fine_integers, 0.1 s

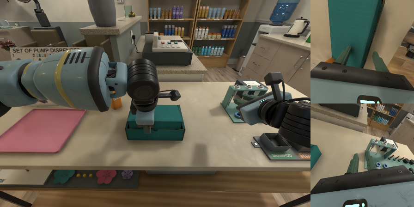R 575 -304 970, 92 -7 -39, 13 -88 46, 22. L 534 26 899, 30 -1 -95, -95 2 -30, 64. Base. Camera 229 0 1224, 78 0 -62, 0 -100 0
57464,-30409,96989,23172,5269,15026,2228,53398,2582,89863,-20353,20898,-3261,6407,0,0,0

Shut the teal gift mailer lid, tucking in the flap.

57277,-33112,97200,22608,6437,14451,2228,53219,2582,89493,-20953,21496,-2244,6367,1,1,0
